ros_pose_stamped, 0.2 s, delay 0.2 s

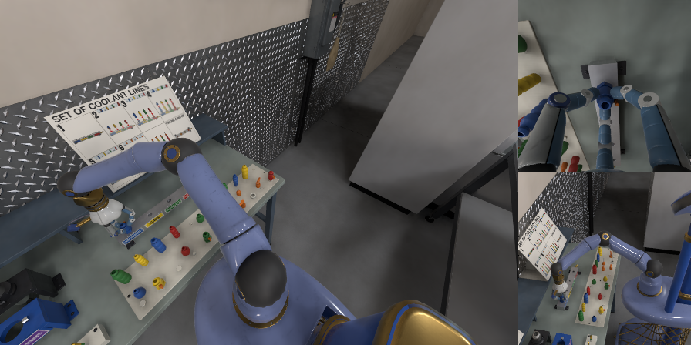R 593 160 67, 0 1 -100, 81 -58 0, 20, tips 0 -17 146, 16 9 146, -15 10 145. Base. Camera -9 90 730, 43 -52 -74, -77 -64 0
pose: {position: {x: 0.5931, y: 0.1597, z: 0.0673}, orientation: {x: -0.890, y: -0.457, z: -0.001, w: 0.003}}
gripper: {position: 0.0198}
thumb: {thumb_x: 0.0000, thumb_y: -0.0172, thumb_z: 0.1457}
index: {index_x: 0.0162, index_y: 0.0089, index_z: 0.1458}
middle: {middle_x: -0.0152, middle_y: 0.0097, middle_z: 0.1451}
base: {forward: 0.0000, left: 0.0000, turn_left: 0.000}

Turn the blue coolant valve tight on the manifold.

pose: {position: {x: 0.5946, y: 0.1602, z: 0.0667}, orientation: {x: -1.000, y: -0.008, z: -0.002, w: 0.002}}
gripper: {position: 0.0049}
thumb: {thumb_x: 0.0000, thumb_y: -0.0053, thumb_z: 0.1398}
index: {index_x: -0.0016, index_y: 0.0005, index_z: 0.1367}
middle: {middle_x: -0.0016, middle_y: 0.0004, middle_z: 0.1371}
base: {forward: -0.0002, left: 0.0000, turn_left: 0.000}
